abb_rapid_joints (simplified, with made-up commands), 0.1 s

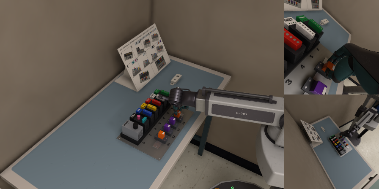R joints 7 82 25 -37 -88 103, 536 -169 71, 3 -1 -100, -27 -96 0, 17, tips 15 32 121, 23 64 123, 6 63 122, -8 29 64, -17 31 56. Torso joints 698. Base. Camera 470 959 1142, 18 -74 -65, -97 -24 1
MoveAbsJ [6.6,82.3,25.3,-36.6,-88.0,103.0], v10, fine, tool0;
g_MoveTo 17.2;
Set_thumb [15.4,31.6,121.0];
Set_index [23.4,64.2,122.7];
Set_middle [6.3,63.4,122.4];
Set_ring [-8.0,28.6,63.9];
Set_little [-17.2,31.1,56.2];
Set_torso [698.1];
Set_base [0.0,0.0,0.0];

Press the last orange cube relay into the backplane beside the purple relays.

MoveAbsJ [6.5,81.8,25.4,-36.6,-87.6,103.3], v20, fine, tool0;
g_MoveTo 1.6;
Set_thumb [17.9,53.6,112.5];
Set_index [22.4,52.2,119.2];
Set_middle [5.3,50.9,116.9];
Set_ring [-8.1,28.7,62.7];
Set_little [-16.7,31.2,56.9];
